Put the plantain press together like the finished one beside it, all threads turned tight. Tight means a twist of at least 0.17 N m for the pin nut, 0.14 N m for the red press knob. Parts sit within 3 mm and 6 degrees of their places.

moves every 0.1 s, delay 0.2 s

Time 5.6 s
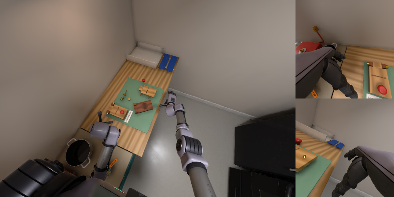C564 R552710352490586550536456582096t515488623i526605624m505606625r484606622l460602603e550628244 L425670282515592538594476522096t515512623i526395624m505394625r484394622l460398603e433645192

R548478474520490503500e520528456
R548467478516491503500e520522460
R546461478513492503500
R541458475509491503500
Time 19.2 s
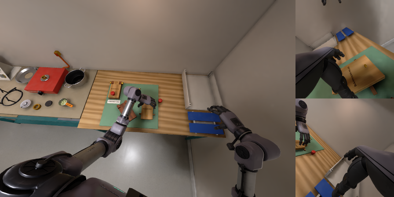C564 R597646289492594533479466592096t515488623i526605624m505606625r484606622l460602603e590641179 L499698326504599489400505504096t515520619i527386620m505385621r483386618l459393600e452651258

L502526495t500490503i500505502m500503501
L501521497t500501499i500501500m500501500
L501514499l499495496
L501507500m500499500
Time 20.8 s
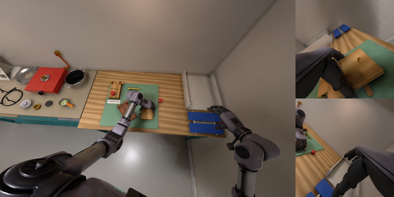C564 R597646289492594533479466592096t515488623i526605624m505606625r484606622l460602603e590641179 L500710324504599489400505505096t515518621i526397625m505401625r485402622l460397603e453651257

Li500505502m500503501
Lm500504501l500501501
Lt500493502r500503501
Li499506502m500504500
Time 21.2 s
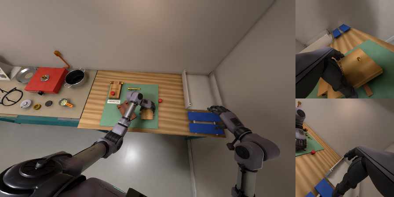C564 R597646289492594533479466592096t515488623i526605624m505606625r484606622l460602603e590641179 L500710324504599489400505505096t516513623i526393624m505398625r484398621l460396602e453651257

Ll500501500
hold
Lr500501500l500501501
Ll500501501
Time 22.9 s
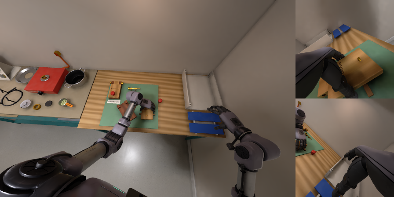C564 R597646289492594533479466592096t515488623i526605624m505606625r484606622l460602603e590641179 L500710324504599489400505505096t516514623i526394624m505399625r484399621l461400604e453651257

L492485499500497500500t499491502r500503501
L486482499500494500500t499490502i500504501m500504500
L476482498500490500500t498487503i500507502m500508500l500501500
L468484497500487500500t499486504i500507502m500510500l500501501
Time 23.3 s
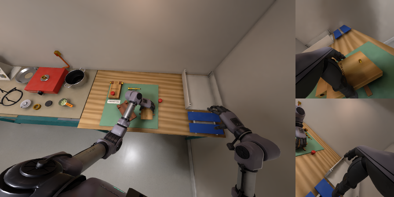C564 R597646289492594533479466592096t515488623i526605624m505606625r484606622l460602603e590641179 L498705323505599490400505502096t516511623i526397625m505399625r484399622l461399604e450652255

L462487496500484500500t499485504i500507502l500499500
L459490497500483500500t500483504l499498499
L457493497500482500500t500481504i500507501m500510500l499500500
L457496496500482500500t500479504i500507501l500502501
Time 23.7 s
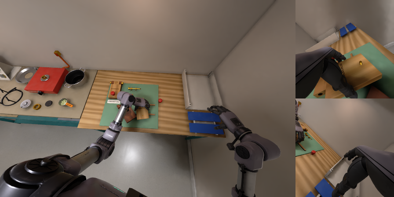C564 R597646289492594533479466592096t515488623i526605624m505606625r484606622l460602603e590641179 L485699322507599491402505483096t515512623i525399626m505399625r484399622l460398603e434655247

L459500496500482499500
L460504496500483499500t500479504i500506501m500513500r500505501
L463506496500485500500
L470506497500488500500t499478504i500505501m500514500
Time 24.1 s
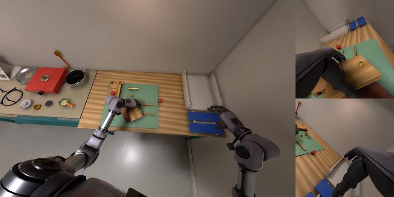C564 R597646289492594533479466592096t515488623i526605624m505606625r484606622l460602603e590641179 L468698321509599493409506458094t516509624i525402626m505398625r484399622l460398603e414653239

L479504498500491500500t498476504i500505501m500515500
L486504499500494501500t498476504i500507502m500516500r500506501
L493503500t498475504i500508502m500517500l499498499
Lt498474504i500510502
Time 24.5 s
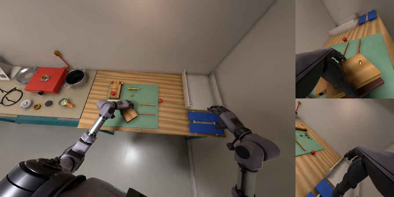C564 R597646289492594533479466592096t515488623i526605624m505606625r484606622l460602603e590641179 L457700319511599494417506444094t516509624i525401626m505397625r484398622l461400604e403649234

Lt498474503i500507501m500518500r501508501
Lt500474502i500507500m500510500r500503501l500501500
L500503500499500501500t500474502m500512500r500504501
L500503500499500500500
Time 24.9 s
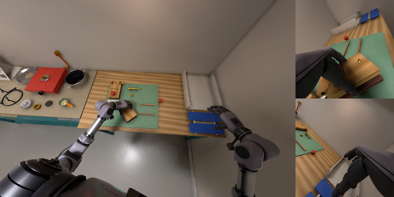C564 R597646289492594533479466592096t515488623i526605624m505606625r484606622l460602603e590641179 L456700319511599495418507443085t516504625i524409628m505400625r484398622l460398603e402649234

L499503500498501499500t499475502i500505501m500514500r500506501l499497498
L499502500498502497500
L498501500498502496500
L498501499498502495500
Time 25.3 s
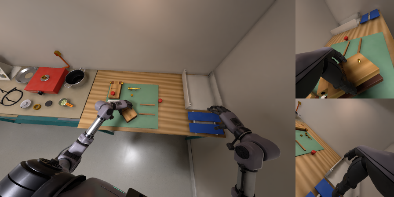C564 R597646289492594533479466592096t515488623i526605624m505606625r484606622l460602603e590641179 L455700319513599495418508444083t516503626i524410628m505399625r484396621l460398603e400648235

L498501500498502495500i500501500m500517500r500506501
L499500500498502495500
L499500499498502495500t499479501i500502500
L500501500500499502500t500482499i500503499m500508500
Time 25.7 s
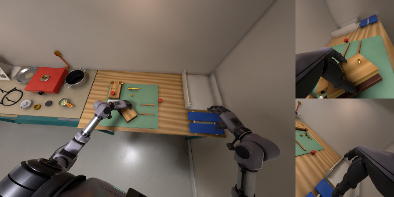C564 R597646289492594533479466592096t515488623i526605624m505606625r484606622l460602603e590641179 L455700319520598493417513446076t516498627i524413628m505401625r484398622l460396602e396645236

Lt500486498i500504499m500505500r500503500
L502502500500499503500i500503499m500505500
Lt500488497i500503499m500508500
Lt500488497i500504499m500509500r500503500
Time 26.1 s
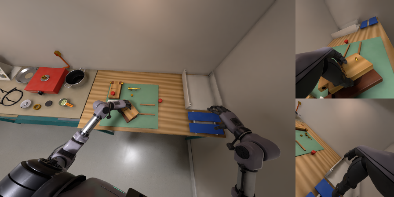C564 R597646289493594533479466592096t515488623i526605624m505606625r484606622l460602603e590641179 L455700319520598494417514446056t516483627i524417627m505409625r485402622l460396602e396645236

Lt500487497i500504499m500511500
L499502499t500485496i499510498m500521499
L498502499499501500500t500493498i500505499m500518500l500499500
L497503498498502498500t499497498i500501499
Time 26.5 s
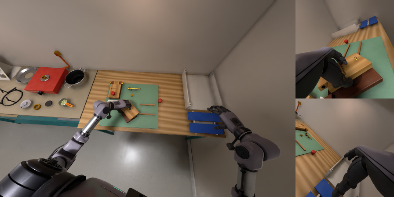C564 R597646289492594533479466592096t515488623i526605624m505606625r484606622l460602603e590641179 L455699319520598494417514446051t516481625i523422626m505409625r485404622l460396602e396645236

L495504498498502497500t499500499i500496500m500512499
L495502497498503497500i500498500m500508499l500502501
L494502497498503497500t499501500m500506500
L494501497497503497500t500514501i501486501m500492501
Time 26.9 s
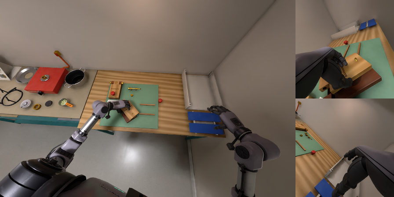C564 R597646289492594533479466592096t515488623i526605624m505606625r484606622l460602603e590641179 L454699319524597493416517448042t516481624i523424625m505422625r485405622l460395602e392643237

L494501497498503496500t500506501i500496501m500495501r501514500l505522507
L494501497498503496500t500507500i500495500m500492500r501511500l504518507
L497500498499502497500t500505499i500497499m500492499r500505500l502508504
Lt500509500i501492500m500491500r500497500l500499501
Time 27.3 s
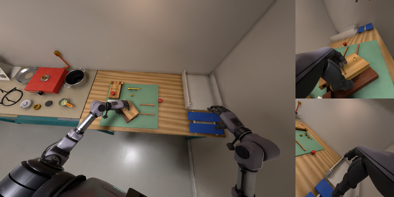C564 R597646289492594533479466592096t515488623i526605624m505606625r484606622l460602603e590641179 L452699318529595489415520451056t515489625i524417626m505419626r485410622l462408607e388640240

L500501499t500508500i501492500m500493500r500495500l499495499
Lr499495500
L501499500i500499500m500499500l500499500
L503497502501498502500t500504500i500497500m500497500r500496500l499497499
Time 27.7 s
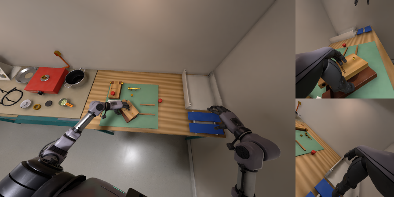C564 R597646289492594533479466592096t515488623i526605624m505606625r484606622l460602603e590641179 L451699317530595488415521452072t515497625i524410626m505409625r485409622l463410609e387639240

L506495504503496505500t500507500i501493500m500493500r499494500l499495498
L511491506505492510500t500510500i501491500m500490500r499492500l498492497
L515487508506489513500t500510499m500489500r499491500l498492496
L518485509508487514500t500510498i501490498m500489499r499490499l498492495
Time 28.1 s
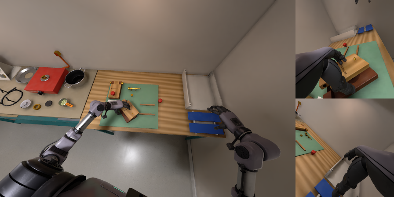C564 R597646289492594533479466592096t515488623i526605624m505606625r484606622l460602603e590641179 L453698318526596492416519450083t515502624i525404626m505404626r485403622l462405607e391642237

L516486509508488514500t500511496i501489496m500489497r499489497l498490494
L513489507506491511500t500510495i501489495m500490496r499490495l498491494
L508493505503494508500m500494496l498492495
L503496503l499494496
